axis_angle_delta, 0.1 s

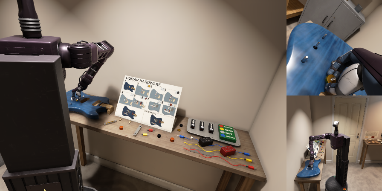R 467 -49 66, 0 0 -100, 54 84 0, 13, tips 11 25 104, 20 49 105, 6 52 105, -9 36 47, -18 35 43. Base. Camera -672 -279 657, 87 -21 -44, -20 -98 7

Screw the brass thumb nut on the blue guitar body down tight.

position: 0.2 0.1 0.0; rotation: 0.00 -0.01 -1.00 28.9; gripper: 0.0; thumb: 0.3 1.4 -0.4; index: -0.1 -0.4 -0.1; middle: 0.0 -0.5 -0.2; ring: 0.0 -0.1 0.0; little: 0.0 0.0 0.0
base: 0.0 0.0 0.0
